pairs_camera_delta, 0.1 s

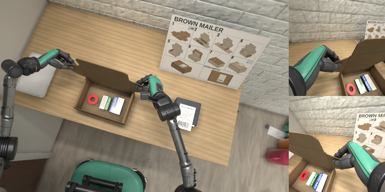R -24 -46 866, -65 1 76, 28 -93 25, 2, tips 15 37 125, 21 52 126, 4 54 126, -13 52 122, -28 54 109. L -314 -131 885, 65 34 68, -23 94 -25, 1, tips 15 -39 125, 21 -55 126, 4 -55 126, -12 -55 122, -28 -56 109. Base. Camera 1874, 0 -25 -97

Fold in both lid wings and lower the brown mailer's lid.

R: position x=-1 y=+1 z=+0 rotation rx=+0.0 ry=+0.6 rz=+2.4 grip=-2 thumb thumb_x=+0 thumb_y=+8 thumb_z=-3 index index_x=-1 index_y=-7 index_z=-2 middle middle_x=+0 middle_y=-1 middle_z=-1 ring ring_x=+0 ring_y=-1 ring_z=-1 little little_x=+0 little_y=-5 little_z=+0 | L: position x=+0 y=+1 z=+0 rotation rx=+0.0 ry=-0.4 rz=-1.4 grip=-1 thumb thumb_x=+0 thumb_y=-6 thumb_z=-2 index index_x=+0 index_y=+2 index_z=-1 middle middle_x=+0 middle_y=+2 middle_z=-1 ring ring_x=+0 ring_y=+1 ring_z=-1 little little_x=+1 little_y=+5 little_z=+0
